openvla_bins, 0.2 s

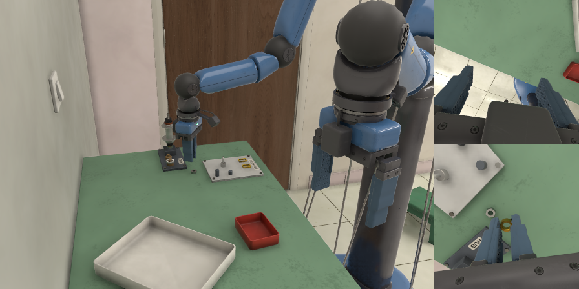R -83 35 1254, 1 90 43, -31 41 -86, 16. L 181 74 567, 0 91 42, -48 -36 80, 94. Base. Camera 631, 0 -91 -42

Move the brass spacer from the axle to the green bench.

134 158 129 127 149 137 0 128 128 128 128 128 128 255 128 128 128
